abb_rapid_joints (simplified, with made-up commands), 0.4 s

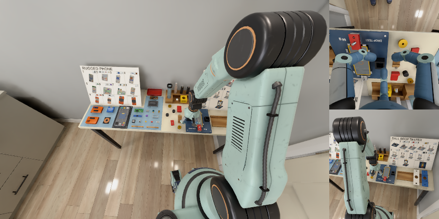R joints 0 28 126 -1 21 -51, 367 -1 74, -2 -1 -100, 61 79 -2, 38, tips 0 -27 133, 23 13 132, -24 13 133. Torso joints 286. Base. Camera 41 202 744, 54 -6 -84, -11 -99 0
MoveAbsJ [-0.1,27.6,125.8,-1.1,20.8,-51.5], v10, fine, tool0;
g_MoveTo 38.2;
Set_thumb [0.0,-27.5,132.7];
Set_index [23.4,13.1,132.4];
Set_middle [-23.6,13.1,132.8];
Set_torso [286.1];
Set_base [0.0,0.0,0.0];

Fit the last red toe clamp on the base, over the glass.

MoveAbsJ [-11.5,35.8,117.9,-4.7,19.3,-39.7], v300, fine, tool0;
g_MoveTo 38.5;
Set_thumb [0.0,-27.9,132.7];
Set_index [23.9,12.9,132.4];
Set_middle [-24.3,13.5,132.8];
Set_base [0.0,0.1,0.0];
